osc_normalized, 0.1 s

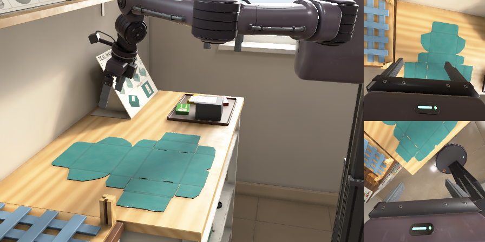R 344 72 1291, 2 21 -98, -62 -76 -18, 110. L 638 197 1157, 34 -10 -94, 0 -99 10, 110. Base. Camera 183 1295 1534, 21 -91 -36, -97 -23 2

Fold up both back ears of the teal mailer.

[0.045, 0.042, 0.018, 0.061, 0.038, -0.188, -1.00, 0.000, 0.000, 0.000, 0.000, 0.000, 0.000, -1.00, 0.000, 0.000, 0.000]
